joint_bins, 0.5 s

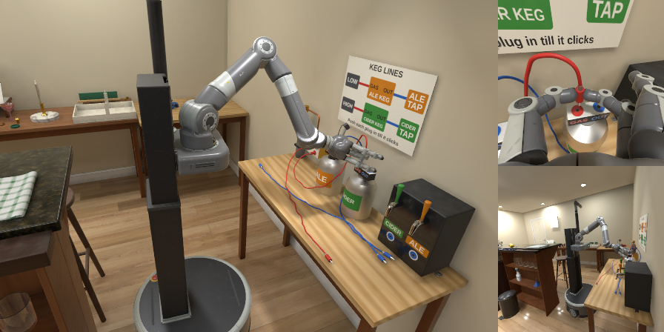R joints -31 53 -46 121 17 -64 143, 759 -118 1056, 94 -19 -27, -20 -98 0, 8, tips 0 -19 157, 30 93 177, 0 13 160, -30 94 177. Torso joints 836. Base. Camera -102 -1112 1610, 28 84 -47, 95 -30 4

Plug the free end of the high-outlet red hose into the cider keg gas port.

129 130 130 126 131 126 128 0 128 128 128 128 128 128 128 128 128 128 128 128 128 128 128 128
